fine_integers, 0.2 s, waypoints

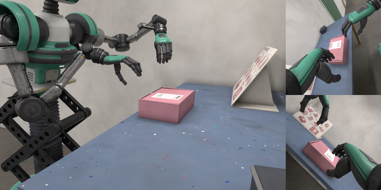R 422 59 916, 53 4 -84, 83 17 53, 60, tips 15 9 124, 21 84 125, 4 84 125, -12 85 122, -27 86 109. L 488 254 978, 4 -3 -100, -45 89 -4, 60, tips 15 -9 124, 21 -84 125, 4 -84 125, -13 -85 121, -27 -86 110. Base. Camera 802 -819 1089, -34 91 -25, 94 35 1
42181,5870,91630,17109,20636,5362,5985,1505,944,12446,2096,8422,12485,419,8438,12497,-1222,8497,12157,-2710,8643,10890,48832,25377,97764,-7211,30280,-580,6047,1539,-871,12427,2091,-8411,12546,389,-8426,12516,-1274,-8457,12149,-2730,-8638,10952,0,0,0

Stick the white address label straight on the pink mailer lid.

done
